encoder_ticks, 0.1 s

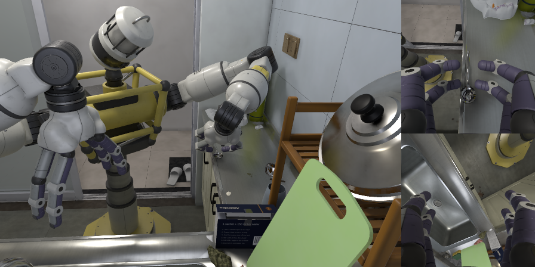R joints 118 42 -77 99 -66 115 128, 614 -308 192, 0 0 -100, -45 90 0, 202, tips 29 -117 235, 29 116 235, -29 116 235, -29 -116 235. L joints 128 33 -117 109 139 -112 -55, 436 326 37, -57 37 -73, 54 84 0, 42, tips 29 36 210, 29 -32 211, -29 -32 210, -29 31 210. Torso joints 327. Camera 1271 -437 678, -69 55 -46, 61 79 3
3387,2527,1176,3169,1299,3359,3500,202,29,-117,235,29,116,235,-29,116,235,-29,-116,235,3509,2428,720,3292,3632,772,1425,42,29,36,210,29,-32,211,-29,-32,210,-29,31,210,327

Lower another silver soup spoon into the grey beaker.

3387,2527,1176,3169,1299,3359,3501,202,29,-117,235,29,116,235,-29,116,235,-29,-116,235,3507,2427,712,3295,3626,783,1421,31,29,31,210,29,-28,209,-29,-27,208,-29,27,208,327
